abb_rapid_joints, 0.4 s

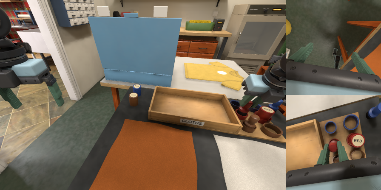R joints 148 70 -100 108 -97 87 -124, 546 -416 895, 32 -12 -94, -32 -95 1, 23. L joints 154 47 -101 94 109 -98 47, 541 272 952, 0 0 -100, 0 -100 0, 110. Torso joints 259. Base. Camera 245 -7 1175, 81 -7 -59, -9 -100 0
T_ROB_R: MoveAbsJ [147.7,69.9,-99.6,107.9,-96.6,87.4,-124.2], vmax, fine, tool0;
T_ROB_R: g_MoveTo 22.5;
T_ROB_L: MoveAbsJ [153.6,46.5,-100.7,93.7,109.5,-98.3,47.0], vmax, fine, tool0;
T_ROB_L: g_MoveTo 110.0;
Set_torso [258.7];
Set_base [0.0,0.0,0.0];

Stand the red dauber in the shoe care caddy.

T_ROB_R: MoveAbsJ [145.8,70.4,-100.1,108.6,-97.9,85.5,-123.6], vmax, fine, tool0;
T_ROB_R: g_MoveTo 12.6;
T_ROB_L: MoveAbsJ [153.6,46.5,-100.7,93.7,109.5,-98.3,46.9], vmax, fine, tool0;
